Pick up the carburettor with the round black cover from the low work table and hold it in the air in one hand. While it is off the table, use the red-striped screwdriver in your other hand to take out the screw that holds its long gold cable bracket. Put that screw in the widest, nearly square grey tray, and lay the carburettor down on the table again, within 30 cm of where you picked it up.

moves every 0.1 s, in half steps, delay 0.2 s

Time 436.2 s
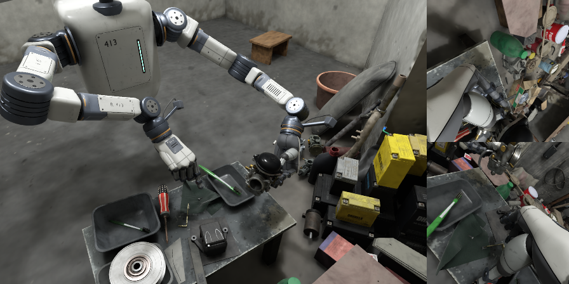C540 R475652387500600500580500440071t515488623i515604624m507544574r491540566l478539560e408572363 L538641373442500419477404517007t512469624i520459622m499436627r486434622l473445609e522610474

hold
hold
R500502500
hold
Rt500503501i500497501
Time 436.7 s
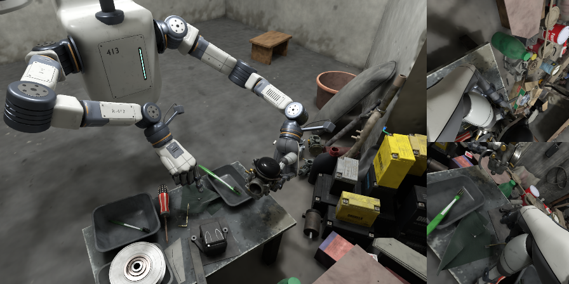C540 R475654387500600500580500440071t515488623i515604624m507544574r491540566l478539560e407574363 L538644373442500419477404517007t512469624i520459622m499436627r486434622l473446609e522613474

R502502500t500511501i500488501 L502502498502504496500
R502504500i500488501 L505506494503510488500t511472489i498514492m506523489r500500501l500501500
R504506500500502500500t500512500i500489498 L505508492505512484500
R504508500t500509496i500490489 L505508492506510482500
R506508499500504500500t500511489i501488482 L507508493506510482500i499510495m495522490r501508498l495500500
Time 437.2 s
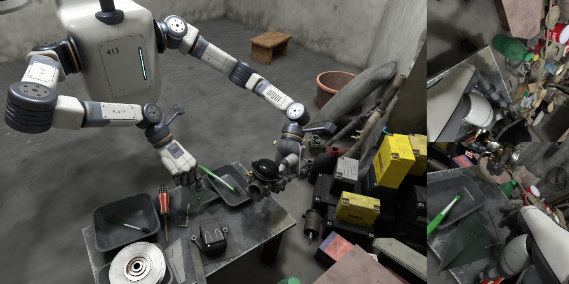C540 R476655387499600500579500439052t515500624i515591625m507544574r491540566l478539560e408575363 L538646373437506422471406516006t508469624i520461621m510435627r486433623l473446609e522612471

R506508499t501512483i501490485 L507508491506512482500i499508495m493523489l500501500
R506510501500504500500t501509486i502490492 L505510492506512482500t517474491l495500500
R506512501t501511491i501489498 L505510492506510482500
R508512501500504498500t501511497i502488500 L505508492505510484500t518475491m497524488
R508510501500504498500t501510499i501495500 L503506492507510485500
